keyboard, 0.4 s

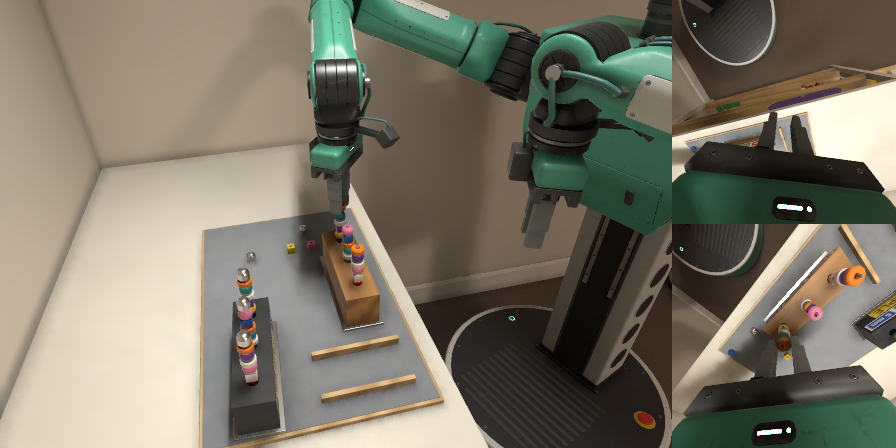R -7 429 679, 0 100 -1, -40 -1 -92, 21. L 238 346 469, -1 100 0, -22 0 -98, 20. Camera 587, -2 57 82, 100 3 0

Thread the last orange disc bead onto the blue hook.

R> f4 x6
